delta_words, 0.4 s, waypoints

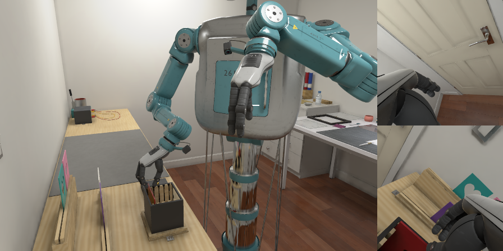R -140 463 857, -6 100 -3, -94 -7 -34, 14, tips 15 32 124, 21 62 125, 4 61 125. L 109 146 528, 0 100 0, 42 0 91, 96, tips 15 12 123, 21 -106 124, 4 -106 125. Base. Camera 635, 0 28 96, 100 1 0

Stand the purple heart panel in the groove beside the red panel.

R left 139 away 21 tipaway 1 tipright 1 close 1t500500500i500499501m500499500 L right 0 B500500500
